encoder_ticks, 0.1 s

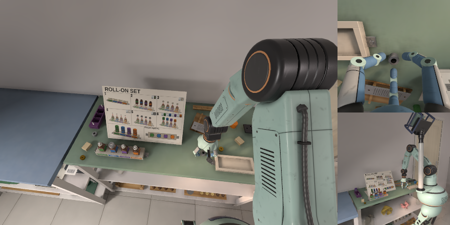R joints -10 40 123 -3 13 -47, 381 73 826, -1 0 -100, 49 87 -1, 43, tips 0 -29 147, 26 15 146, -26 15 146. Torso joints 316. Base. Camera 44 218 1562, 62 7 -78, 11 -99 0
1930,2499,3452,2010,2199,1517,43,0,-29,147,26,15,146,-26,15,146,316,0,0,2048

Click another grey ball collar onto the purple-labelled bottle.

1930,2514,3449,2006,2184,1520,43,0,-29,147,26,15,145,-26,15,146,316,0,0,2048
